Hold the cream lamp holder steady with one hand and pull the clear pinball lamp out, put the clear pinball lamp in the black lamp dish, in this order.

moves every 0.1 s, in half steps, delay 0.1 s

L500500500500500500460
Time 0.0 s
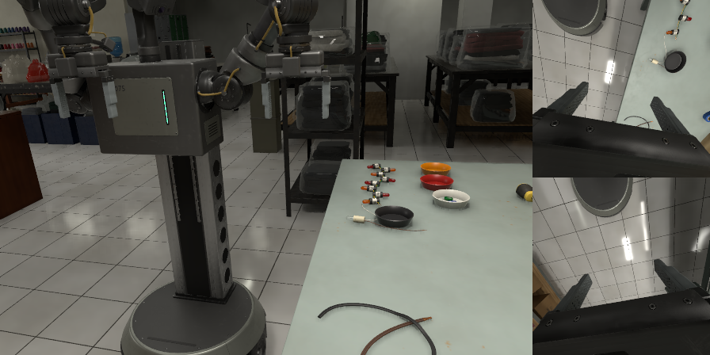C520 R403539465500600500596500473110e362465520 L514544461500600500596500473110e527462524

L506506502500508500460e510508497
L515516501500522500460e525520496
L529530502500542500460e546538490
L544544502500560500460e554546491
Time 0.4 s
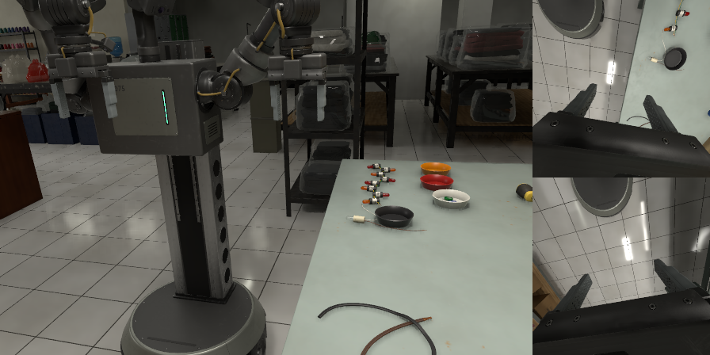C520 R403539465500600500596500473110e362465520 L515546461500600500593500464076e529464524

L554554504500572500467
L557558505500578500500
L557558507500580500500
L555558506500580500500
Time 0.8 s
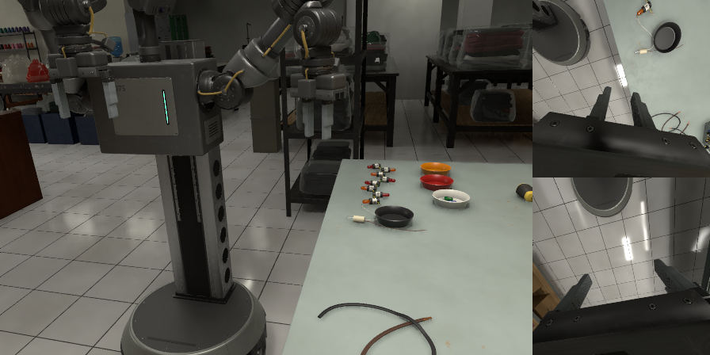C520 R403539465500600500596500473110e362465520 L526557462499600500565501424035e538472523

L556558504499582497500
L557560505499582497500
L554558504499580497500
L549558504500580500500
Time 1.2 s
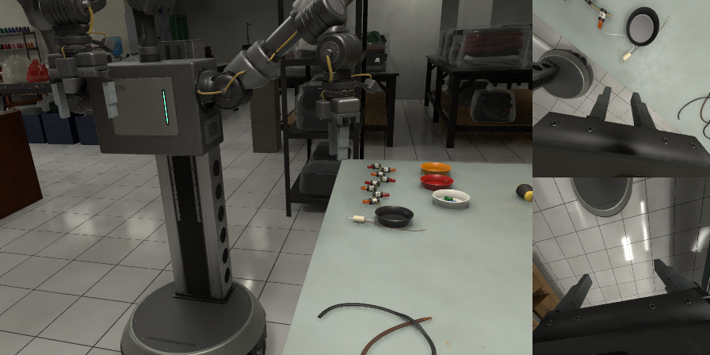C520 R403539465500600500596500473110e362465520 L537569463500600500515500401035e543478522

L543560504500578500500
L539566503500574500500
L533578503498552499500
L528592503498526499500
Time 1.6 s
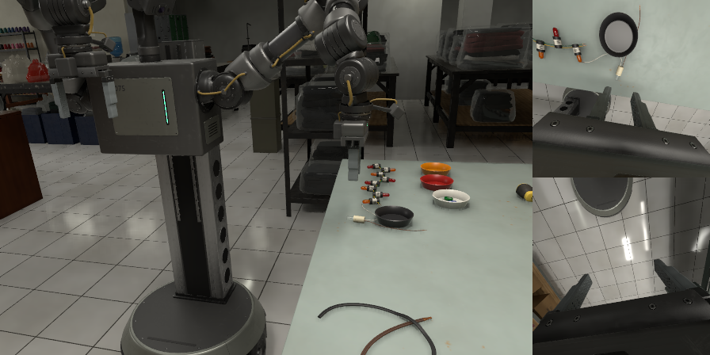C520 R403539465500600500596500473110e362465520 L546581463499600501464500407035e547484520

L518588502e524550479
L511570499
L502540501501500498500
L497516501
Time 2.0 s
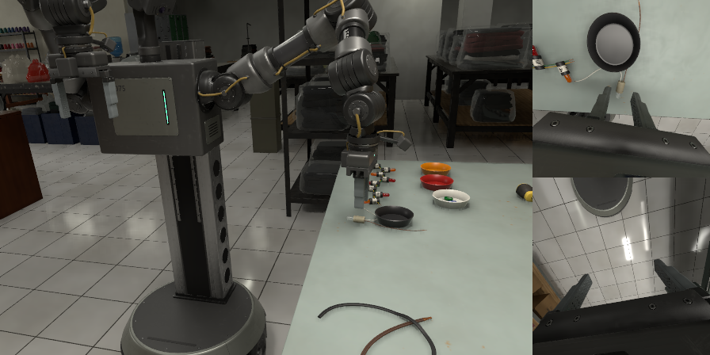C520 R403539465500600500596500473110e362465520 L549598463499600500458500409035e552493517

L497502501
hold
hold
R500500500500500500460 L500514500
R500500500500500500460 L499530502
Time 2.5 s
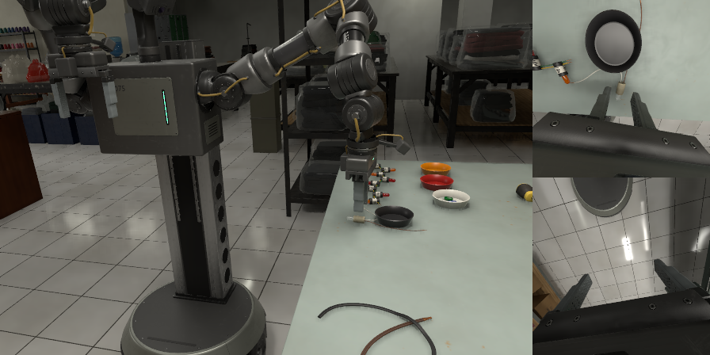C520 R403539465500600500596500473110e362465520 L549599464500600500458500409035e553494516

R500500500500500500460 L499540502
R500500500500500500460 L499536502500502500500
R499500502500500500460 L500530500
R497500501500500500460 L497522501
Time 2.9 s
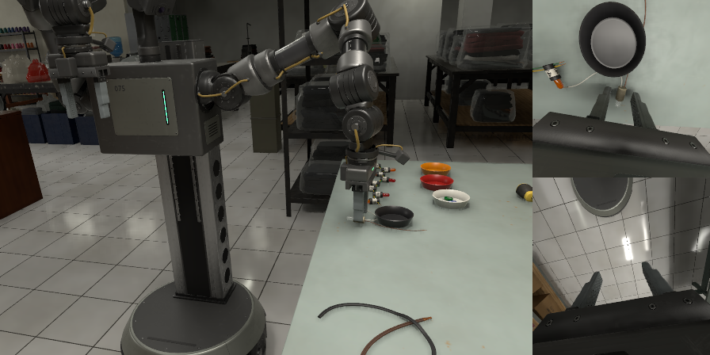C520 R403539465500600500596500473064e362465520 L549605464500600501458500409035e554499514

R497498501500500500472 L498514499
hold
R500500500 L500500500
hold
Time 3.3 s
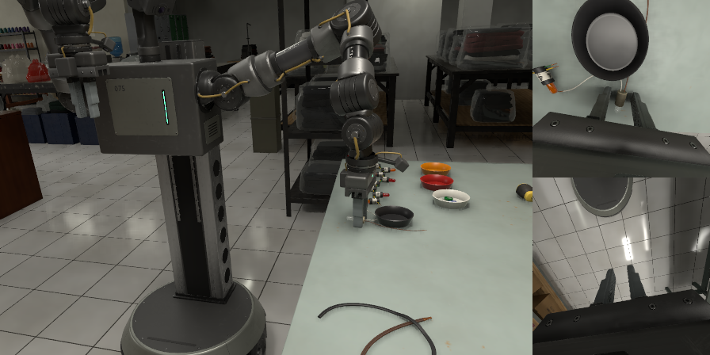C520 R403539465500600500596500473022e362465520 L549608464500600500457500410035e555501513

hold
hold
hold
L499500502500500500473
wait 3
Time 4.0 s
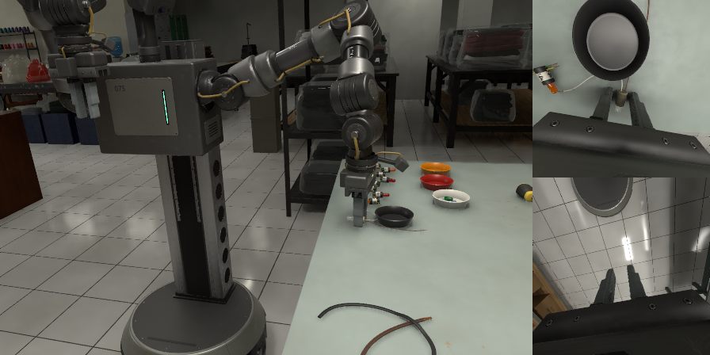C520 R403539465500600500596500473022e362465520 L549608464500600500457500410023e555501513

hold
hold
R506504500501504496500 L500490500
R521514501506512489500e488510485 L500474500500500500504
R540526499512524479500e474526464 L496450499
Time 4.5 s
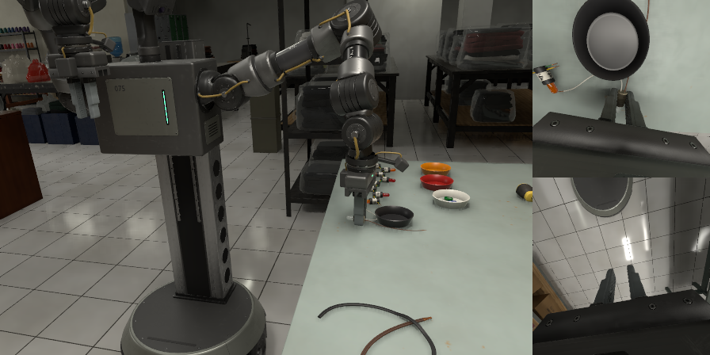C520 R403539465500600500596500473022e361465520 L549608464500600501457500410015e555501513

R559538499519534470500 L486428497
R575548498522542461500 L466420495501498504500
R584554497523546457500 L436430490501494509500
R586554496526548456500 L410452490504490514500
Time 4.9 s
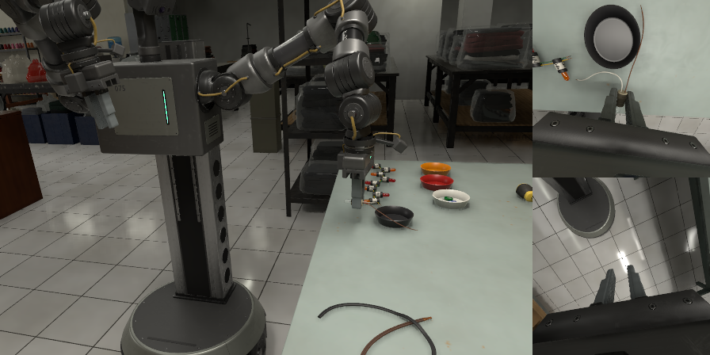C520 R415546465520598509587487452022e355474510 L546596463499600500458500409016e552493516

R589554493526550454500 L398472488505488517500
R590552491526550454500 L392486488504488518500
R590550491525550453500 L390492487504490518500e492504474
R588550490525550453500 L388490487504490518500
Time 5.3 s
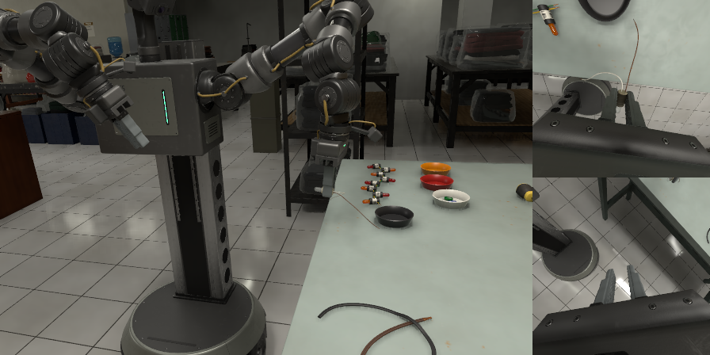C520 R432557464551585513560476424022e343496495 L527589461490599502465498406015e550491514

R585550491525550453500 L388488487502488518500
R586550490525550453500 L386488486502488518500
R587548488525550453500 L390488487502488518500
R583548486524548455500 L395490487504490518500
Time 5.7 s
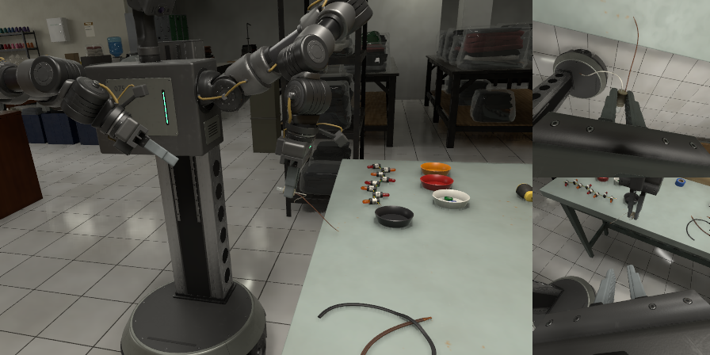C520 R449567462577564504524478406022e338522486 L505586459478598503472497404015e547491508

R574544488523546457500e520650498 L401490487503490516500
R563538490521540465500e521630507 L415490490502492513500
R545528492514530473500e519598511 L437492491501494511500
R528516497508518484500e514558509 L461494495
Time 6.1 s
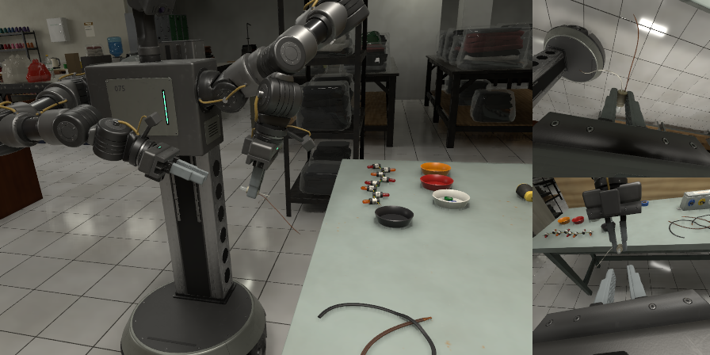C520 R464575459590541487489492401022e341550486 L486585456469595504479497402015e543491501

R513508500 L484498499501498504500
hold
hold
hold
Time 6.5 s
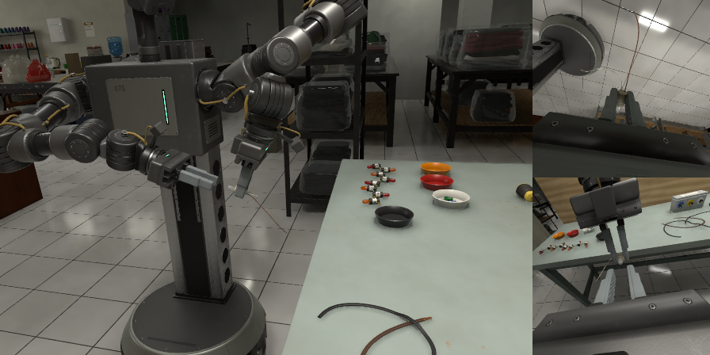C520 R468577459592535481481497402022e343557487 L481584456465594503481496402015e542491499

R516504497
R529508495
R538510494
R536508493
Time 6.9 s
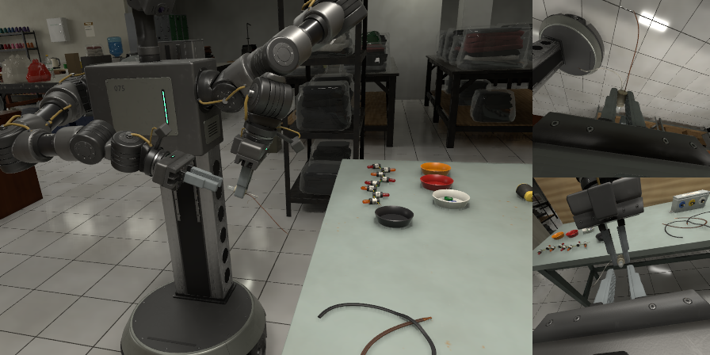C520 R471579458592535481481497402022e345558487 L481584456465594503481496402015e542491499

R529506495
R520506496
R510504497
hold
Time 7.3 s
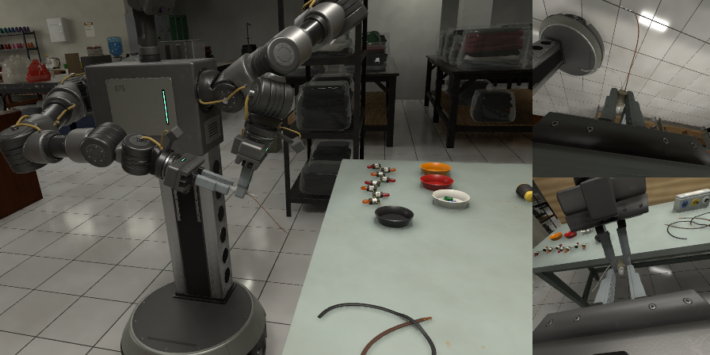C520 R477580457592535481481497402022e352558487 L481584456465594503481496402015e542491499

hold
hold
R500500500500500500496
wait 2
R499498502500500500496
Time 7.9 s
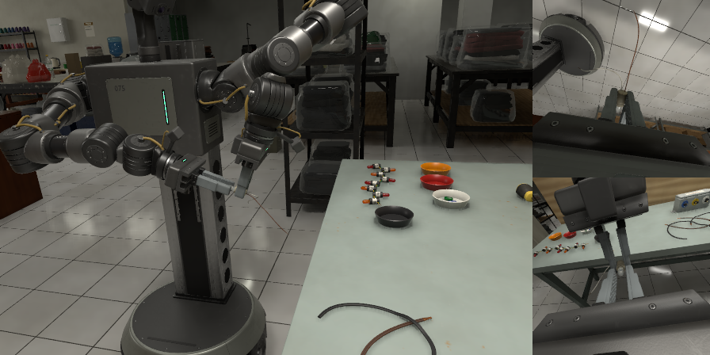C520 R477580457592535481481497402018e352558487 L481584456465594503481496402015e542491499

hold
R500498500500500500496
R500500500
R500500500500500500497
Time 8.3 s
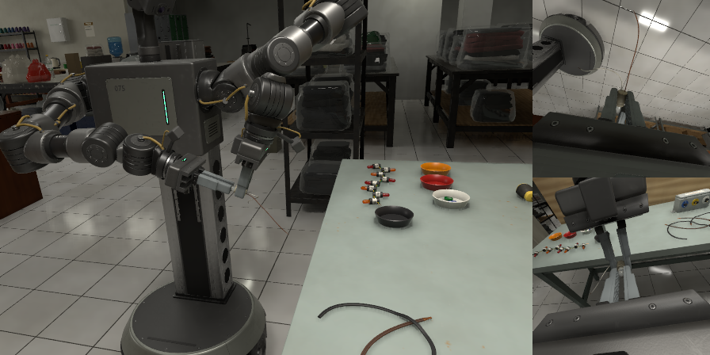C520 R477580457592535481481497402010e352558487 L481584456465594503481496402015e542491499

hold
hold
R496498501
R490496503
R484494503
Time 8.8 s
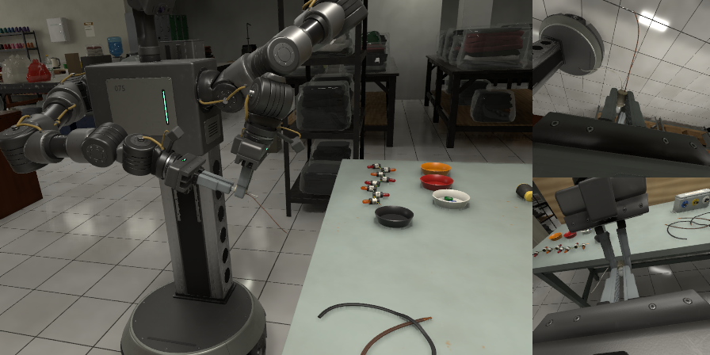C520 R477580457592535481481497402008e352558487 L481584456465594503481496402015e542491499

R480492504
R473490503
R470488507
R475490506
